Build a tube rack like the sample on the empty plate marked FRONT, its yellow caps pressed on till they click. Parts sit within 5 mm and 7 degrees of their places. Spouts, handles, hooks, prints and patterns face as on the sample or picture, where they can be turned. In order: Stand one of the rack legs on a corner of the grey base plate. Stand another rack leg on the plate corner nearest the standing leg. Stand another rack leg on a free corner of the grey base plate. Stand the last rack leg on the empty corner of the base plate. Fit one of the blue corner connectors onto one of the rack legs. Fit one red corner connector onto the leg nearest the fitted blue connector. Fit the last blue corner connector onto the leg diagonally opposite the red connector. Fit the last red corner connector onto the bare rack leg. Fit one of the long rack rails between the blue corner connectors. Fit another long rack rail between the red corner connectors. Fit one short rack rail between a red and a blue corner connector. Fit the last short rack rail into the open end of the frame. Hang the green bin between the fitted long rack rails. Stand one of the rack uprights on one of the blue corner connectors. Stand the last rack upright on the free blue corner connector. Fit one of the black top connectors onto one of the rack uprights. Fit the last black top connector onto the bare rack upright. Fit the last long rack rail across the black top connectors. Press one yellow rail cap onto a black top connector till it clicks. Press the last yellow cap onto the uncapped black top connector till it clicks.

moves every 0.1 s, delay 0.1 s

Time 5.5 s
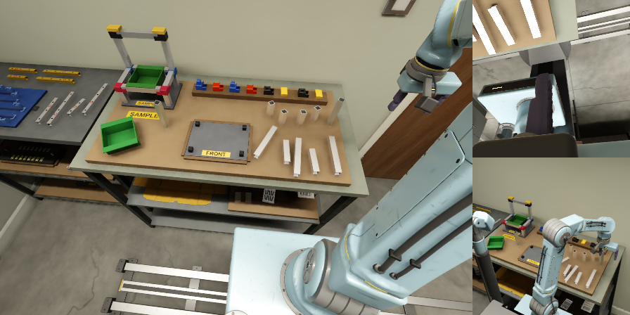C557 R597593349500600500599500489072e559514281

hold
B500504500
B500513500
B500526500
B500538500
B500548500
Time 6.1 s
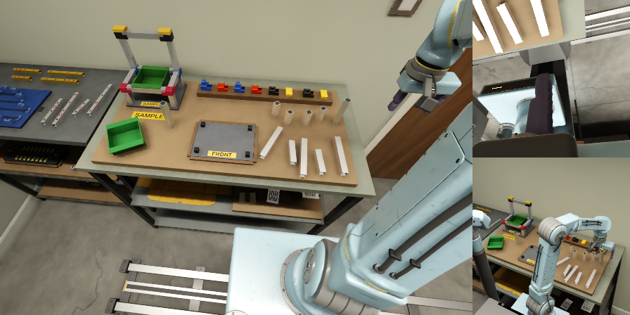C557 R597593349499600500599501489072e561514281

B500555500
B500558500
B500559501
B500559501
B500555500
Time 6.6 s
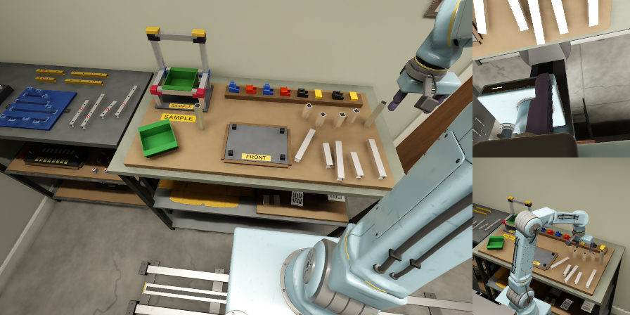C557 R597593349500600500599500489072e563514280

B500546500
B500536500
B500524500
B500513500
hold
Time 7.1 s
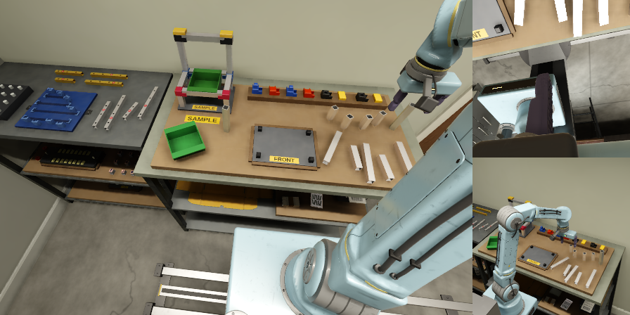C557 R597593349500600500599500489072e560514281

hold
hold
hold
hold
R500501501
R500504504500498500500
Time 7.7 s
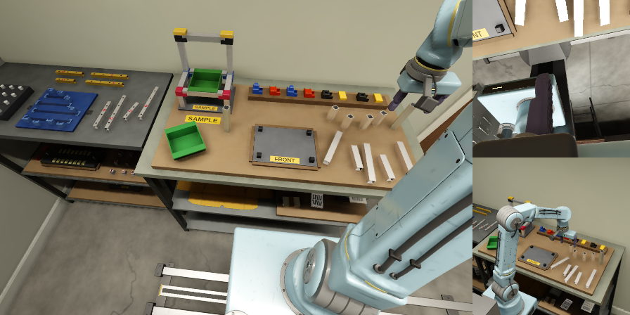C557 R597593349500600500599500489072e559514281

R501508509500496500491
R502516517500492500500
R503523525500488500482
R503530533500485500500
R504534538500482500490
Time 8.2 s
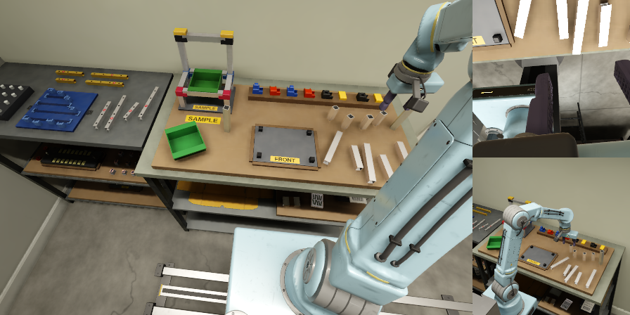C557 R598601358500600500600500504054e562516289

R504536539500481500500
R504537539500481500487
R504538539500482500500
R503538537500483500493
R502536529501487500500
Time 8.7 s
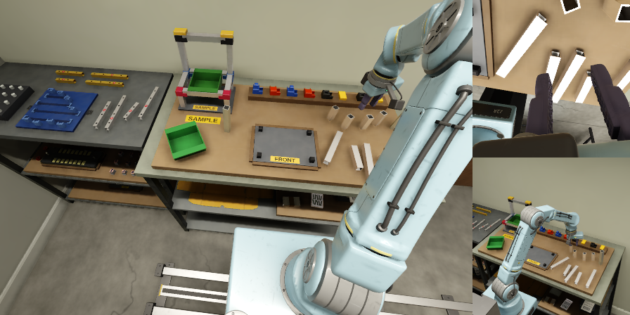C557 R600622379499600499592501538032e571529311

R502533520501491500500
R501524511501495500500
R501516505
R501507501500499500500
hold
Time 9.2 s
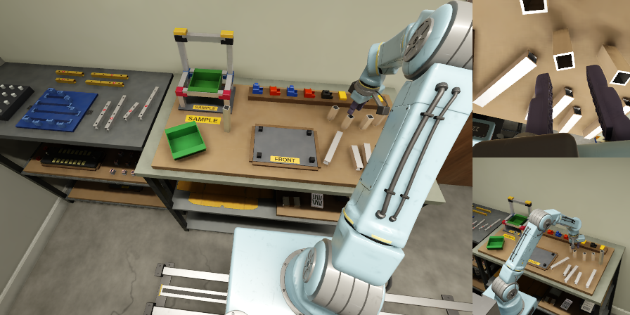C557 R600636387499600499587501549031e576539322

hold
hold
hold
R500506499
R500513499500501499500
R501521501
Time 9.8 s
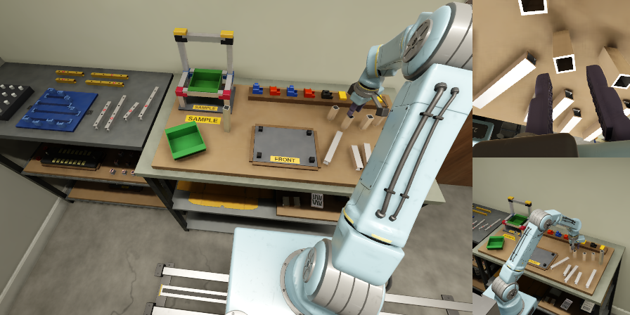C557 R601638387499600499587501550031e577540323

R501525502
R502523501
R502515500
R501508500
hold
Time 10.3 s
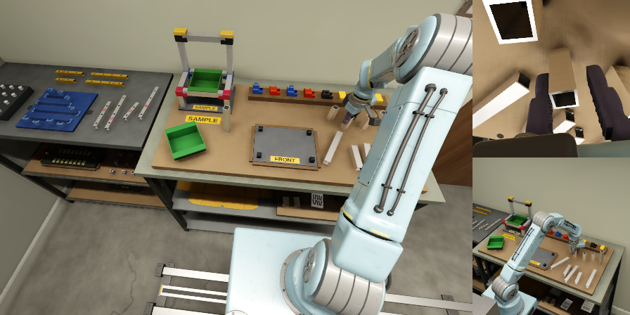C557 R601648387500600499587501549031e578545327

hold
R500499500501500500480
hold
hold
R500500500
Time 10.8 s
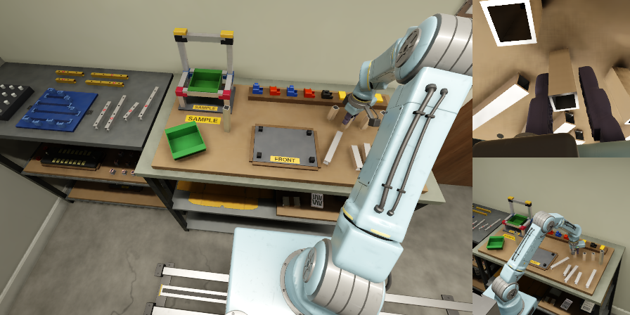C557 R601649387500600500587500549020e579545327

hold
hold
R500499500500500500491
R500495500
R499489500500501500500
